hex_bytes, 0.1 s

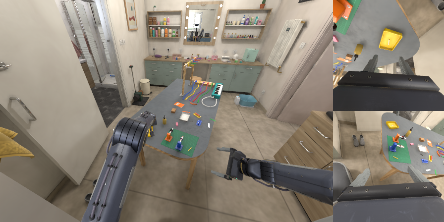R 258 559 343, -52 62 59, 41 -42 81, 110. L -140 608 658, -17 79 58, -96 0 -28, 60. Camera 742, 0 59 81, 100 0 0

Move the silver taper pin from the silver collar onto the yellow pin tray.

done
